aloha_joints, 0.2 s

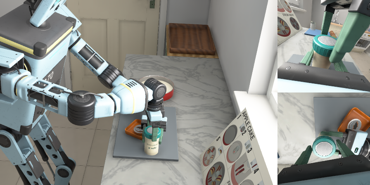R joints 100 17 -88 68 -96 89 -153, 576 -101 117, 0 -1 -100, -41 91 -1, 81. L joints 61 3 -43 53 -73 53 -83, 579 -101 75, 11 -97 -21, -99 -12 -1, 58. Torso joints 480. Camera 775 -1301 1045, -18 84 -52, 97 23 3
[1.068, 0.046, -0.750, 0.930, -1.281, 0.919, -1.450, 0.53, 1.746, 0.290, -1.529, 1.180, -1.677, 1.548, -2.669, 0.74, 0.480]

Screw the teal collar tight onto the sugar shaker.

[1.068, 0.046, -0.749, 0.930, -1.281, 0.920, -1.450, 0.44, 1.746, 0.290, -1.529, 1.180, -1.677, 1.547, -2.671, 0.53, 0.480]
